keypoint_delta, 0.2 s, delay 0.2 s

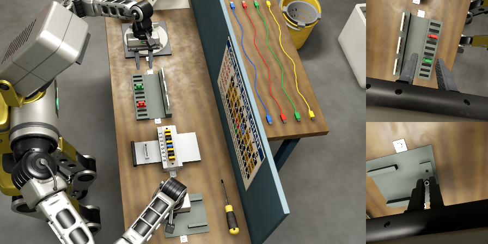R 59 1289 440, 1 100 0, -99 1 -16, 10. L -51 1165 962, 6 94 -33, -99 0 -17, 34. Base. Camera 2166, 7 85 53, 100 -8 0

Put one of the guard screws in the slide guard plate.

R499473590490499498508499501 L500500500 B500500500
